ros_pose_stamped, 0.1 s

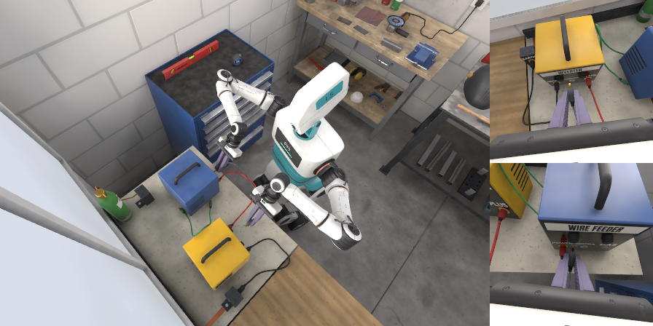R 458 -121 111, 50 11 -86, 17 -99 -3, 14. L 467 217 194, 48 10 -87, 20 -98 0, 14. Base. Camera 695 472 1314, -27 -41 -87, -87 49 4
right_pose: {position: {x: 0.4582, y: -0.1208, z: 0.1113}, orientation: {x: -0.960, y: -0.078, z: -0.266, w: 0.037}}
right_gripper: {position: 0.0141}
left_pose: {position: {x: 0.4672, y: 0.2175, z: 0.1941}, orientation: {x: -0.963, y: -0.095, z: -0.252, w: 0.026}}
left_gripper: {position: 0.0141}
base: {forward: 0.0000, left: 0.0000, turn_left: 0.000}

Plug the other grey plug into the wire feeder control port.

right_pose: {position: {x: 0.4646, y: -0.1468, z: 0.0830}, orientation: {x: -0.947, y: -0.132, z: -0.291, w: 0.039}}
right_gripper: {position: 0.0000}
left_pose: {position: {x: 0.4758, y: 0.2163, z: 0.1406}, orientation: {x: -0.972, y: -0.096, z: -0.215, w: 0.023}}
left_gripper: {position: 0.0000}
base: {forward: -0.0002, left: 0.0000, turn_left: 0.000}
